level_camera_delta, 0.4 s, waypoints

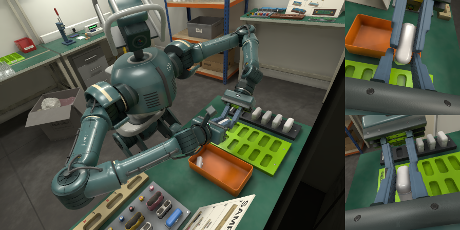R 110 490 523, 65 35 68, 73 -1 -69, 22. L 122 513 536, -57 53 -62, -73 1 68, 29. Base. Camera 643, -10 63 77, 99 15 0

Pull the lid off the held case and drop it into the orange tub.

R500500500500500500478 L495508494487501512500 B500500500
